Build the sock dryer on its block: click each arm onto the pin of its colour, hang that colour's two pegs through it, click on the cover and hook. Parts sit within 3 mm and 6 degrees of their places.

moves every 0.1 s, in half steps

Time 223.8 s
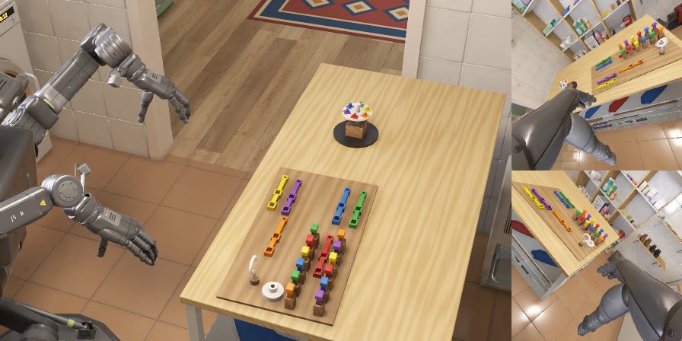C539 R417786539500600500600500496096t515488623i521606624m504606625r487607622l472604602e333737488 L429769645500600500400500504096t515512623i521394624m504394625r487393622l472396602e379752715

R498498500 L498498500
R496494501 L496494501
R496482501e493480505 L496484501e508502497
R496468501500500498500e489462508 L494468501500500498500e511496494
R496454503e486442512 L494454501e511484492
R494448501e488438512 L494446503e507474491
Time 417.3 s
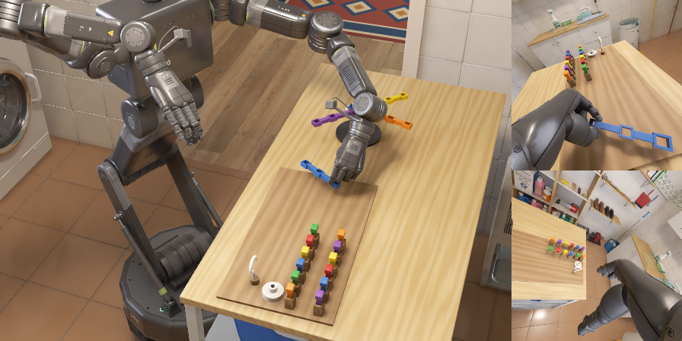C539 R448740595500600500568500427096t515488623i521606624m504606625r487607622l472604602e353683626 L541819638467594507522501598000t506464623i518445625m507455563r490457556l478458551e540754727

L502518502i501511496
hold
L498500502500500498500
hold
hold
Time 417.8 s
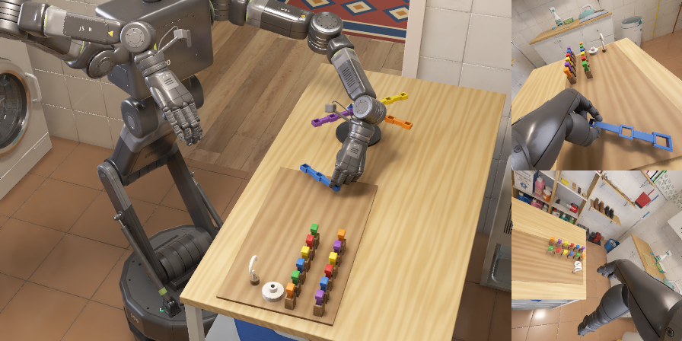C539 R448740595500600500568500427096t515488623i521606624m504606625r487607622l472604602e353683626 L541821638467594506520500598000t506464623i517445625m507455563r490457556l478458551e539754727

hold
L498508498505502495500
L495518497509502490500
L495524497
L498520502503500495500
L498516502
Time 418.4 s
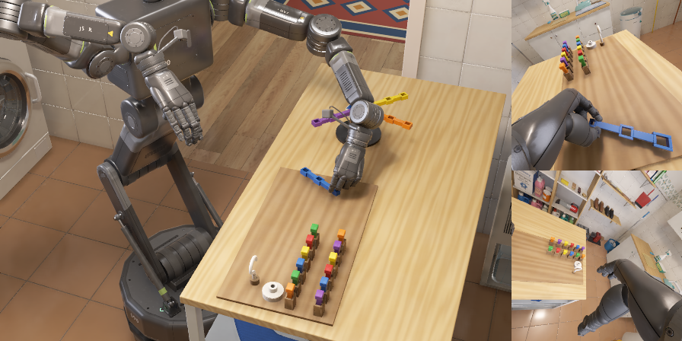C539 R448740595500600500568500427096t515488623i521606624m504606625r487607622l472604602e353683626 L541825637471595511521495598000t506464623i517445625m507455563r490457556l478458551e538755725

L498510502
L498506502
L500502502
L500500502
hold
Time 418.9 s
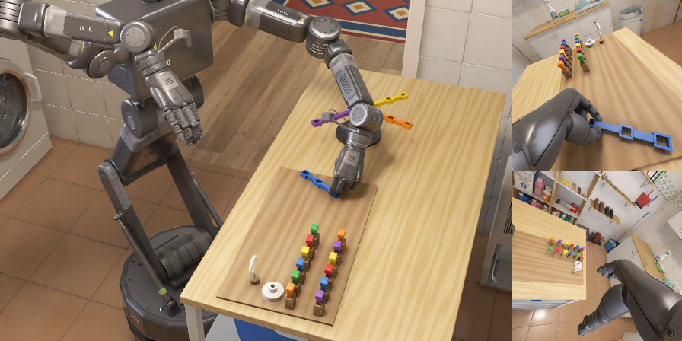C539 R448740595500600500568500427096t515488623i521606624m504606625r487607622l472604602e353683626 L541827637472595511521495598000t506464623i517445625m507455563r490457556l478458551e538756724

hold
hold
Lt502494498i500506498
L498494502t499500500i500501500
L498492502t500501500i500499500
L500488502500502500500t500501500i500499500
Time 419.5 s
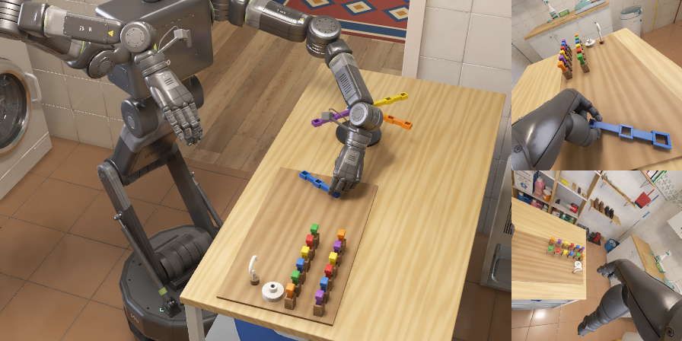C539 R448740595500600500568500427096t515488623i521606624m504606625r487607622l472604602e353683626 L540826637472595511521495598001t505465623i517444625m507455563r490457556l478458551e538756725

L500484500497514494500t501502500i500498500
L500480498494530487500t501503500i500497500
L499482496489546480500t504509501i499490500m500500503r500502503l501502502
L501484496484556478500t507507501m500501504r500501503l500501503
L499488496482560479500t507505501i498493500m500502508r500503504l501502505e488498476
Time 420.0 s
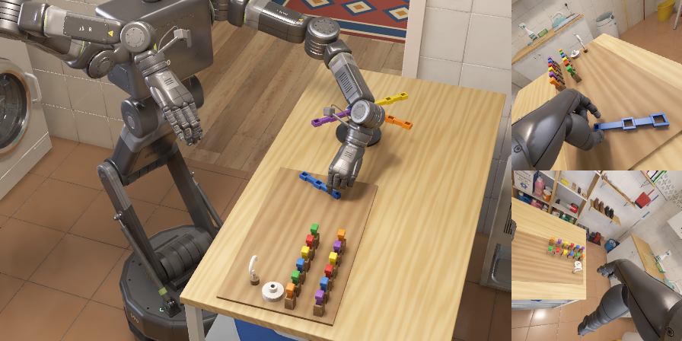C539 R448740595500600500568500427096t515488623i521606624m504606625r487607622l472604602e353683626 L541823636487599509549498587013t510474624i516434625m507456566r490458559l478459553e537755721

L502492498480560479500t505501501m500501507r500501505l500501504e490498473
L504498497483552483500t503501500m500500503
L504502497486540488500t502500500m500500502r500500504l500500502
L502504500491522493500m500500502l500500502
Lr500500502
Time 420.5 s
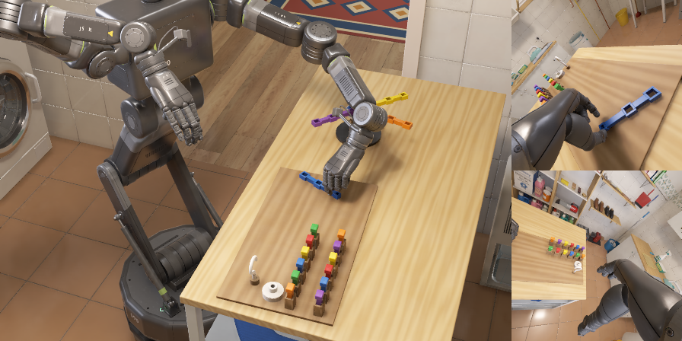C539 R448740595500600500568500427096t515488623i521606624m504606625r487607622l472604602e353683626 L543823635499600500575500566014t515474624i515432625m507457573r490460565l478460558e534756717

Lm499499502
Ll501500501
hold
L502504502500496500500t500496500i500505500
L506516501502492500500l500501501
L506522501502490498500t500496500i500505500
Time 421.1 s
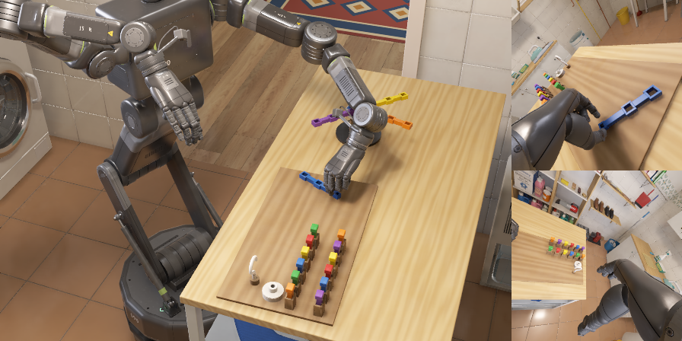C539 R448740595500600500568500427096t515488623i521606624m504606625r487607622l472604602e353683626 L543825635500600500573500568011t515472624i515436626m506457574r490460566l479461559e534757717

L502518502t500496500i500505500
L500508502i500505500
Lt500497500i500506500
Lt501500500i500502499
Lt501493498i501507497m500500499r500500499l500499499
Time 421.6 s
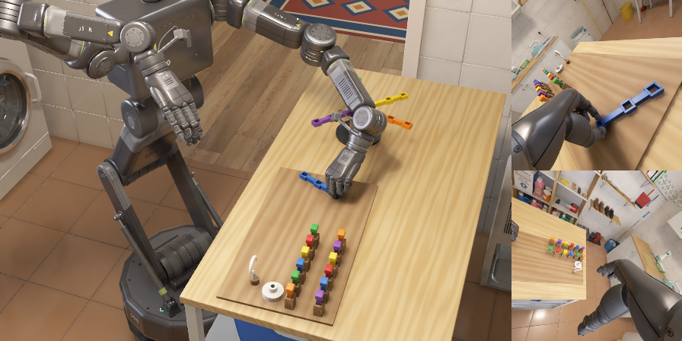C539 R448740595500600500568500427096t515488623i521606624m504606625r487607622l472604602e353683626 L544827635500600500571499570006t515469624i516441626m506456574r490460566l479461560e534758717

Lt501486496i502513495m500500497r500500497l501500497
Lt502482494i503515494l501500497
L498488502m500500497r500500497l501500497
L498470502i503516494m500500497r500500497l501500497
L502446510500498500500t501484495m500500497
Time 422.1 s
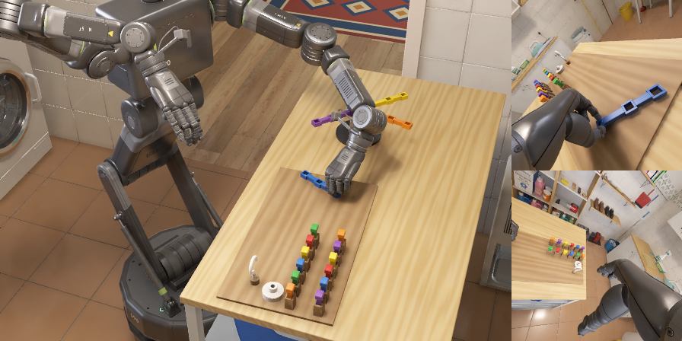C539 R448740595500600500568500427096t515488623i521606624m504606625r487607622l472604602e353683626 L544827635500600501572499570003t515467624i517442625m506456571r491460562l479461556e535757717

L506428525m500500497r499500497l500500498
L511420553500496502500e536450571
L516418583500494502500t502484495m500500497r500499497l500500498e542444596
L522426610500490502500
L525436628500490502500t503484495m500500497r500499498l500499498
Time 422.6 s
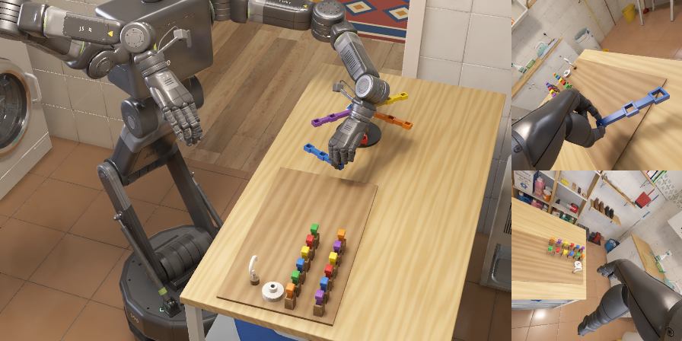C539 R448740595500600500568500427096t515488623i521606624m504606625r487607622l472604602e353683626 L546808648500600501569499573003t515467624i517442625m506456566r490459558l479461553e543746735

L527444637500488502500
L527450641500488502500m500499498r499499499
L527454641500488502500e494478637
L527454641500488502500m500499499r500499499l500499499e485476630
L527454637500488502500
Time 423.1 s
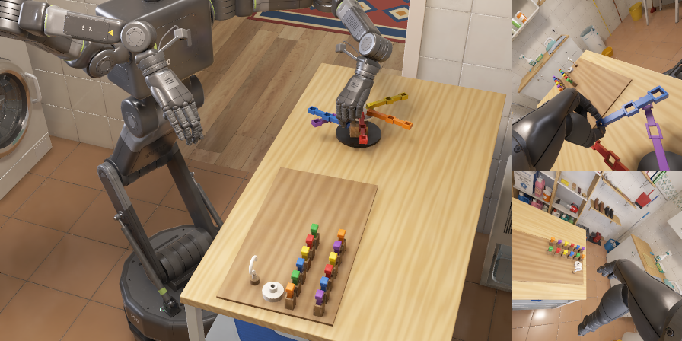C539 R448739595500600500568500427096t515488623i521606624m504606625r487607622l472604602e353682626 L553797680499600500561500579004t515467624i517442625m506455563r490458556l478460552e544740769

L526462634502488502500
L522468624502490502500
L521482612502494502500
L518502594502496502500
L514522571500496502500
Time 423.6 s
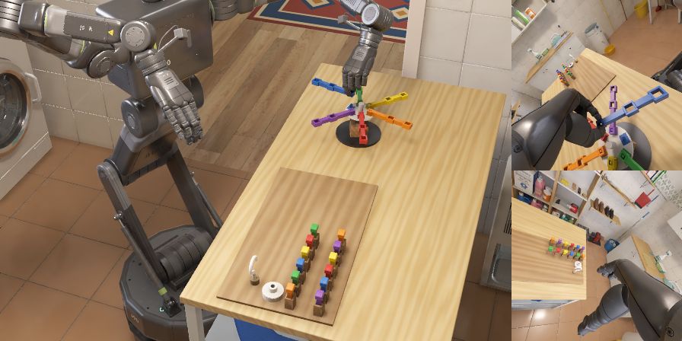C539 R448739595500600500568500427096t515488623i521606624m504606625r487607622l472604602e353683626 L559791709499600500555501583004t515467624i517442625m506455563r490458556l478459551e536739792

L509536545
L504538522
L501528508502500500500
L500514500
hold
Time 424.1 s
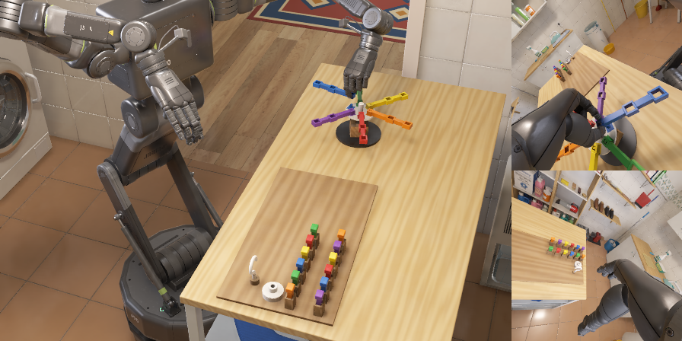C539 R448739595500600500568500427096t515488623i521606624m504606625r487607622l472604602e353683626 L560799715498600501554501584004t515467624i517442625m506455563r490458556l478459551e534741795

hold
hold
Lt504484494i502515494r500499500l500499500
hold
L497498496
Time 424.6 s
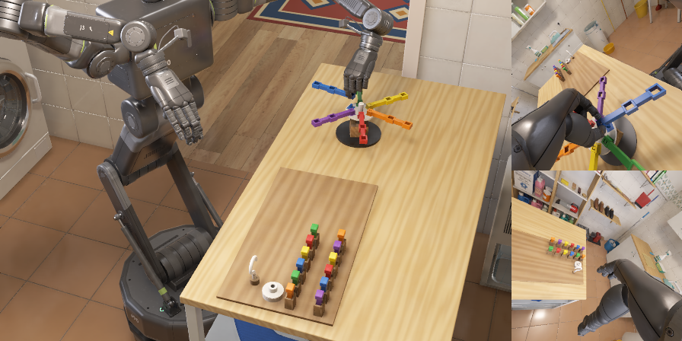C539 R448739595500600500568500427096t515488623i521606624m504606625r487607622l472604602e353683626 L560799715498600501554500584004t516467624i517441625m506455563r490457556l478458551e534741795

hold
hold
L498498498
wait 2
L500508498499502504500
L502518498497504509500
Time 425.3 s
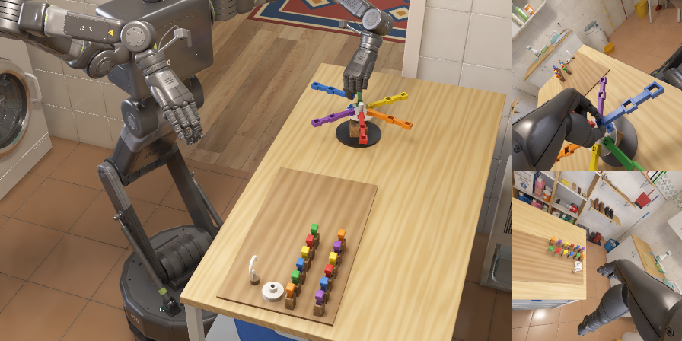C539 R448739595500600500568500427096t515488623i521606624m504606625r487607622l472604602e353683626 L560799714498600501554500584004t517467623i517441625m506455563r490457556l478458551e535741795

L502524498497502509500
L500522498
L498518498
L496516501
L496514501
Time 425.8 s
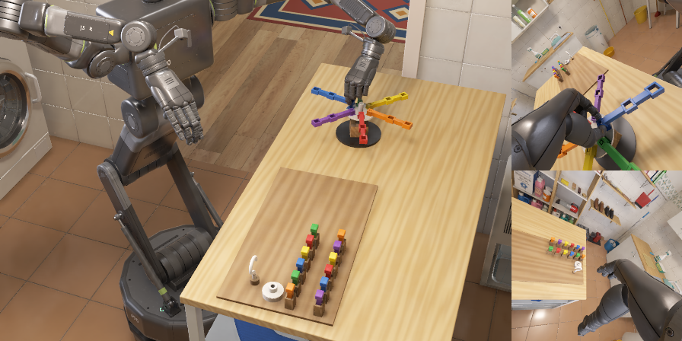C539 R448739595500600500568500427096t515488623i521606624m504606625r487607622l472604602e353683626 L560804714494600499555504583004t517467623i517441625m506455563r490457556l478458551e536742793

L496514501t501485495
L496514501497500496500
L494514503495500495500
L493514505495500493500
L493514505495500493500
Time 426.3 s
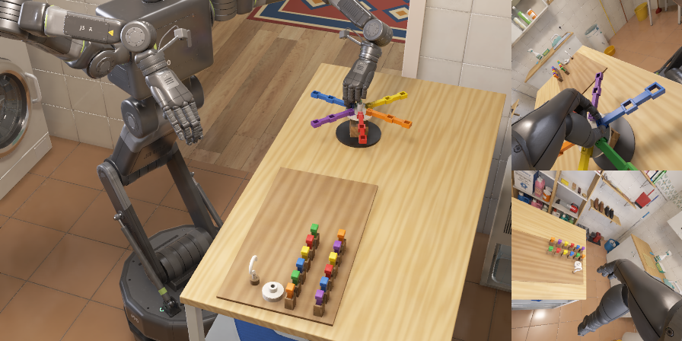C539 R448739595500600500568500427096t515488623i521606624m504606625r487607622l472604602e353683626 L560807714496600497555505583004t516467623i517441625m506455563r490457556l478458551e535743795

L493514505
hold
hold
hold
L498504502502494502500
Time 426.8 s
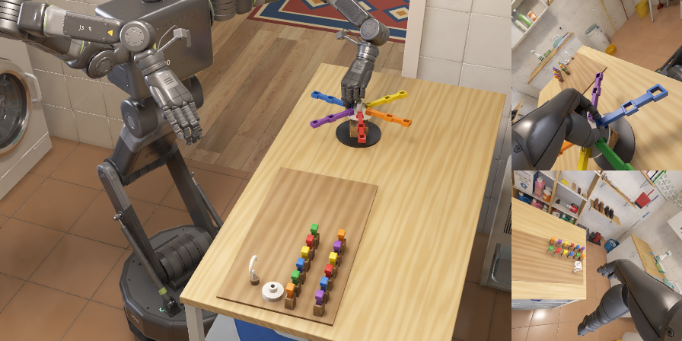C539 R447739595500600500568500427096t515488623i521606624m504606625r487607622l472604602e353683626 L559808715499600495555505583003t515466623i517441625m506455563r490457556l478458551e534743796

L498496502500490500500
L498492502500490500500
L498490500
Lt504485495i502516494
hold
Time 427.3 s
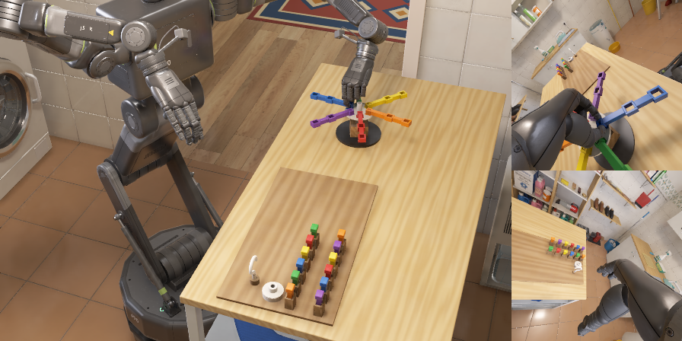C539 R448739595500600500568500427096t515488623i521606624m504606625r487607622l472604602e353683626 L559807715499600495550505586004t516467623i517441625m506455563r490457556l478458551e533742798

L498500500
L498506500
L498510500
L498512500
L496514501
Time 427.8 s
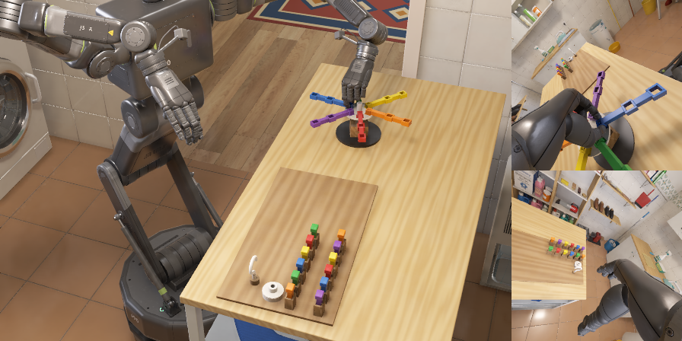C539 R448739595500600500568500427096t515488623i521606624m504606625r487607622l472604602e353683626 L559808715499600495551505586004t516466623i517441625m506455563r490457556l478458551e533742798

L496516501
L498516500
L498516500502500502500
hold
hold
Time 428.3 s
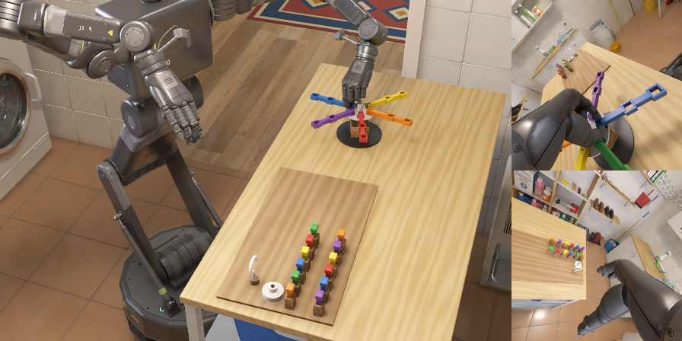C539 R448739595500600500568500427096t515488623i521606624m504606625r487607622l472604602e353683626 L560808715499600494550505586003t515466623i517441625m506455563r490457556l478458551e533742797

hold
hold
hold
hold
hold
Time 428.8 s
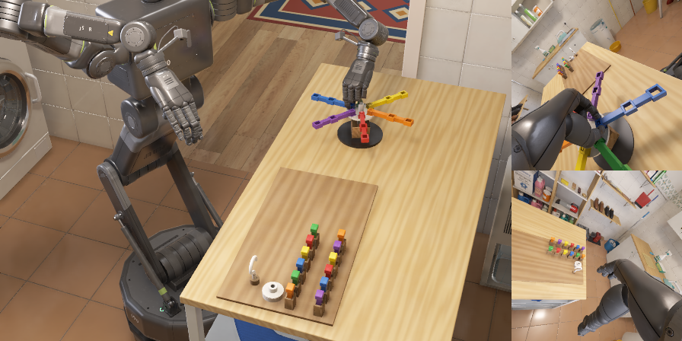C539 R448740595500600500568500427096t515488623i521606624m504606625r487607622l472604602e353683626 L560808714499600494550505586003t515466623i517441625m506455563r490457556l478458551e533743797

hold
Lt506485496
hold
hold
hold
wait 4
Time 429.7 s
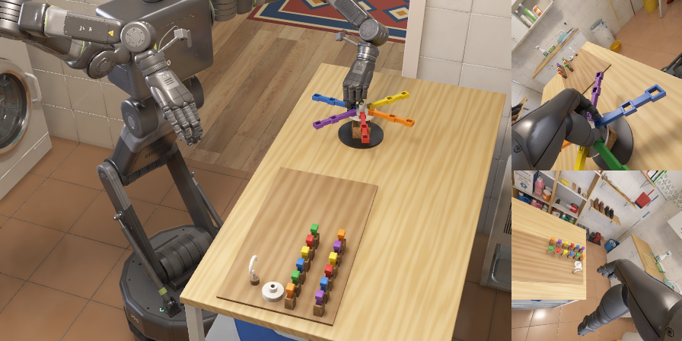C539 R448740595500600500568500427096t515488623i521606624m504606625r487607622l472604602e353683626 L560808714499600494550505586003t514466624i517441625m506455563r490457556l478458551e533743797

hold
hold
Lt507485495
L489512508
hold
hold
hold
hold
hold
Lt508485495
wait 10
Lt509485495i501516495
hold
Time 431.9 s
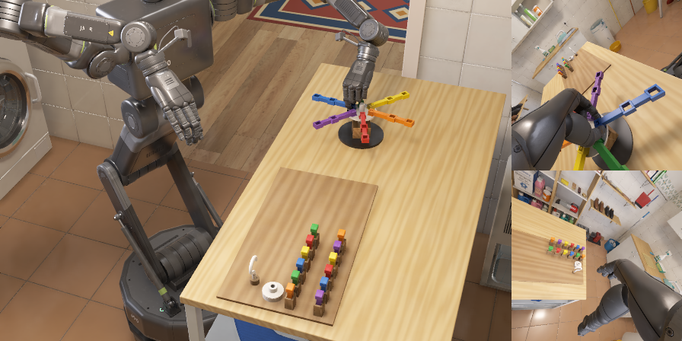C539 R448740595500600500568500427096t515488623i521606624m504606625r487607622l472604602e353683626 L560808714499600494550505586003t515466624i516441625m506455563r490457556l478458551e533743797

hold
hold
hold
hold
hold
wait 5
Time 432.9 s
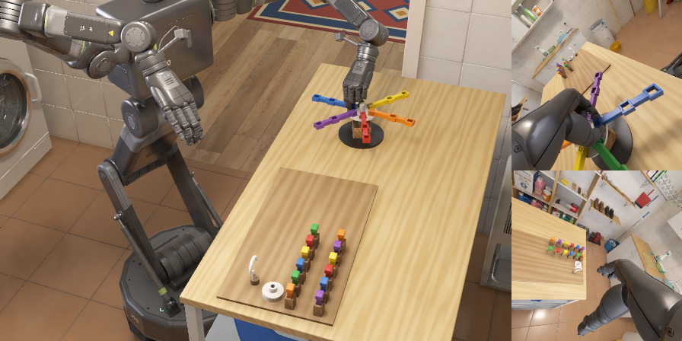C539 R448740595500600500568500427096t515488623i521606624m504606625r487607622l472604602e353683626 L560808714499600494550505586003t516466624i516441626m506455563r490457556l478458551e533743797

hold
hold
hold
hold
hold
Lt506486495
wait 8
Lt506486496i503517494
hold
hold
hold
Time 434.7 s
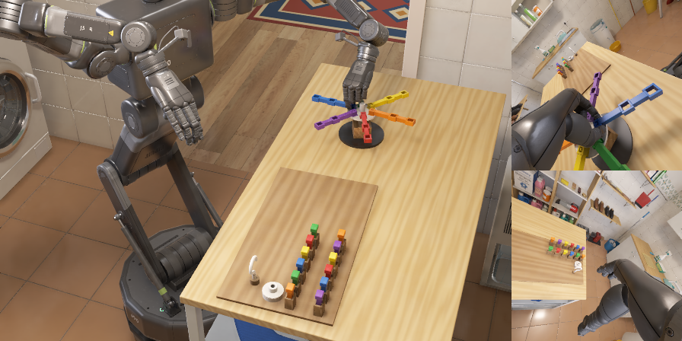C539 R448740595500600500568500427096t515488623i521606624m504606625r487607622l472604602e353683626 L560809714499600494550505586004t516466624i516441626m506455563r490457556l478458551e533743797

hold
hold
hold
hold
hold
hold
hold
hold
hold
hold
hold
Lt505486495i503517493
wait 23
Lt504485496
hold
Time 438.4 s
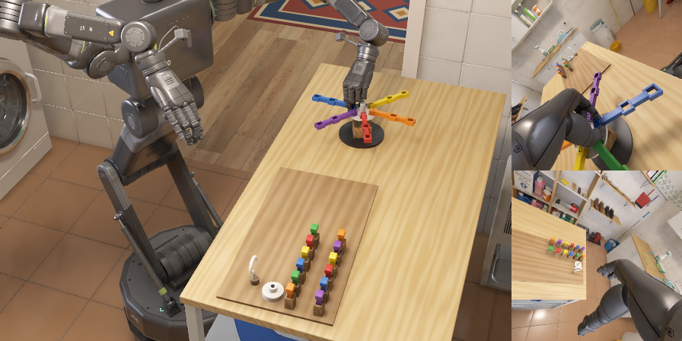C539 R448740595500600500568500427096t515488623i521606624m504606625r487607622l472604602e353683626 L560809714499600495550505586004t515467624i516441625m506455563r490457556l478458551e533743797

hold
hold
hold
hold
hold
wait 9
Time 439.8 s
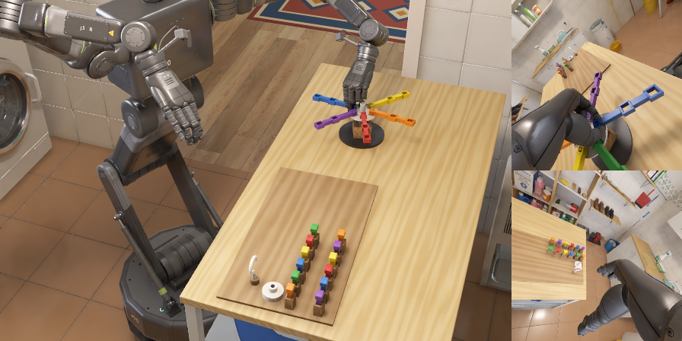C539 R448740595500600500568500427096t515488623i521606624m504606625r487607622l472604602e353683626 L560809714499600495550505586004t515467624i516441625m506455563r490457556l478458551e533743797

hold
hold
hold
hold
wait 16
L494502503
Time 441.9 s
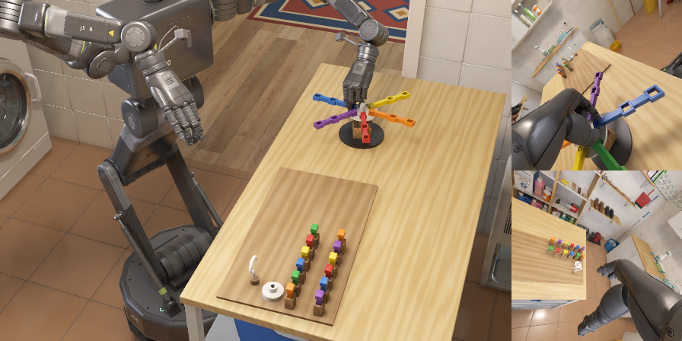C539 R448740595500600500568500427096t515488623i521606624m504606625r487607622l472604602e353683626 L560809714499600495550505586004t515467624i516441625m506455563r490457556l478458551e533743797

L496496501500500500500
L498492498
L496490501
L496484501
L494480501
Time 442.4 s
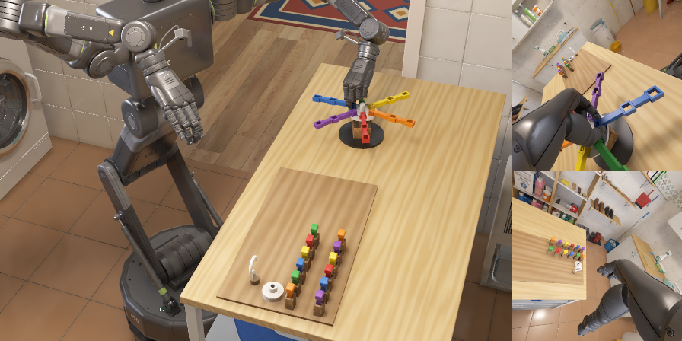C539 R448739595500600500568500427096t515488623i521606624m504606625r487607622l472604602e353683626 L561807714499600495550505586004t516467624i516441625m506455563r490457556l478458551e533742797

L494474501
L496474501
L498476500
L500480498
hold
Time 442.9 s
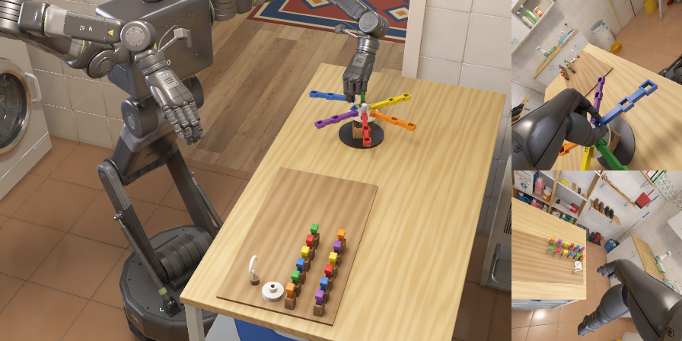C539 R448739595500600500568500427096t515488623i521606624m504606625r487607622l472604602e353683626 L560802714499600494550505586004t518467624i516442625m506455563r490457556l478458551e533742798

L498494498
Lt500484495i503516494
hold
hold
L500478498
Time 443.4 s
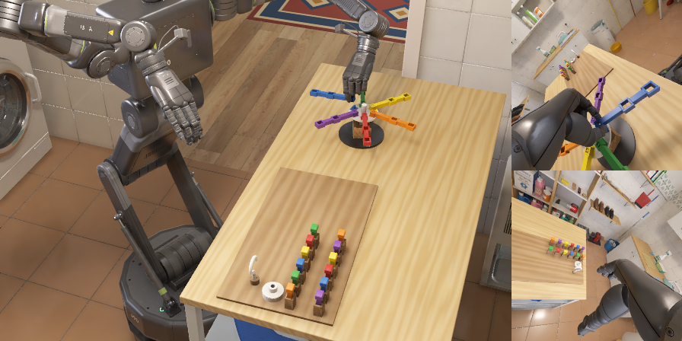C539 R448739595500600500568500427096t515488623i521606624m504606625r487607622l472604602e353683626 L560802714499600495550505586004t518467624i516442625m506455563r490457556l478458551e533742798

L499460494e500490502
L496444474e507488491
L490448449e520486472
L483468412502498502500
L481492384504496501500t499485495
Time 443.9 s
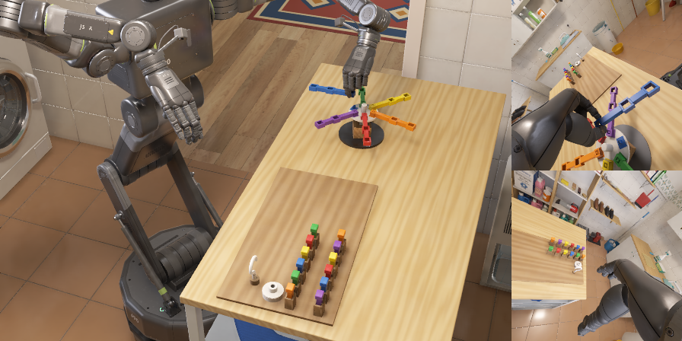C539 R448739596500600500568500427096t515488623i521606624m504606625r487607622l472604602e353682626 L559792706499600495550505587004t518467624i516442625m506455563r490457556l478458551e535739794

L478520364504494501500
L477536358504494501500e542504388
L477544358504492501500e535506381
L477544362504492501500e527508378
L476546368e518516375
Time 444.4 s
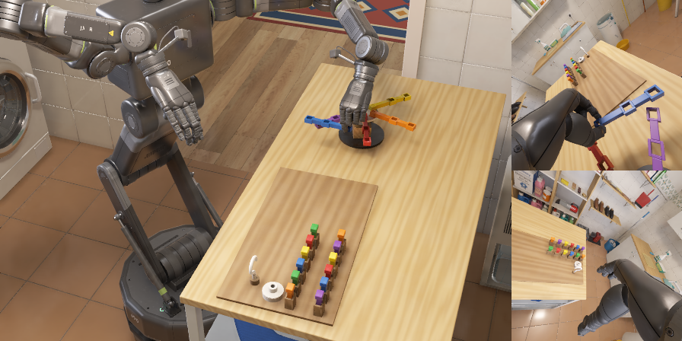C539 R448740595500600500568500427096t515488623i521606624m504606625r487607622l472604602e353683626 L553801671497600500545502589004t516467624i516442625m506455563r490457556l478458551e544741767

L478552378502494500500
L481554396502496500500
L486560413502496500500
L490560439502496500500
L493558459
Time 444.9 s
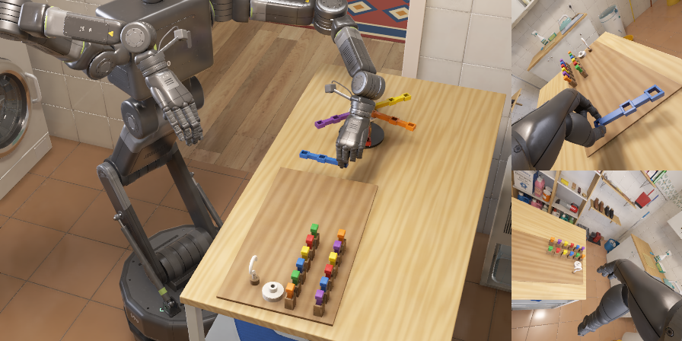C539 R448740595500600500568500427096t515488623i521606624m504606625r487607622l472604602e353683626 L549813650497600502542500591004t516467624i516442625m506455563r490457556l478458551e544747743

L497548480
L499538492
L498522500
hold
hold
hold
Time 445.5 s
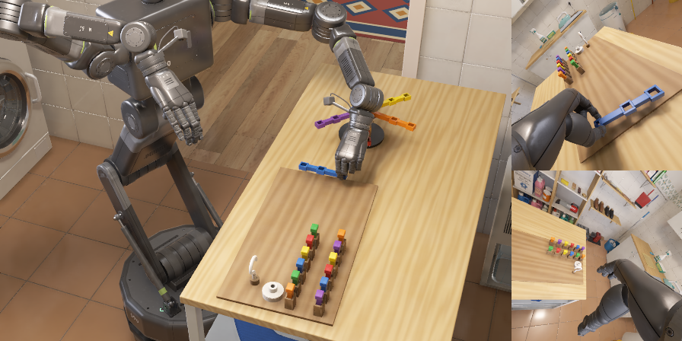C539 R448740595500600500568500427096t515488623i521606624m504606625r487607622l472604602e353683626 L549821647497600502542500591004t516467624i516442625m506455563r490457556l478458551e543752739

hold
hold
hold
L501498504
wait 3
L498500502498492502500e501494504
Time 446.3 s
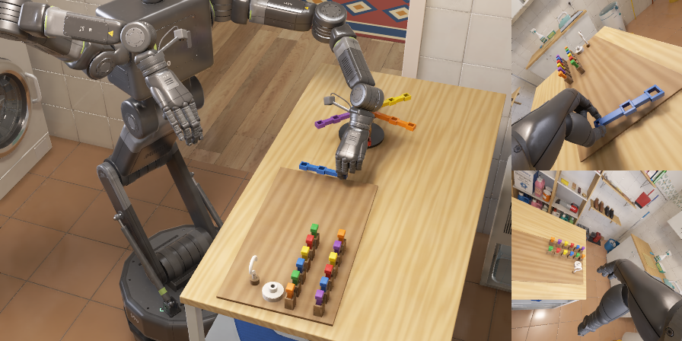C539 R448740595500600500568500427096t515488623i521606624m504606625r487607622l472604602e353683626 L549821648497600502542500591004t516467624i516442625m506455563r490457556l478458551e543752739

L498504502497484505500
L498510502497482505500
L496518503498484502500
L498518502498490502500
L498518502
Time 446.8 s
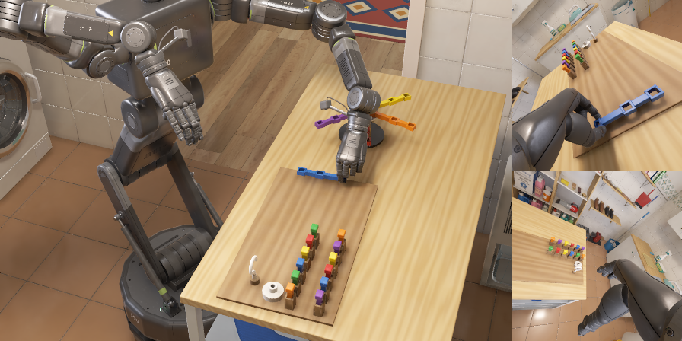C539 R448740595500600500568500427096t515488623i521606624m504606625r487607622l472604602e353683626 L549825648494600499530503595004t516467624i516442625m506455563r490457556l478458551e543752741

L500514502
L498510500
L498506500
L498504502
hold
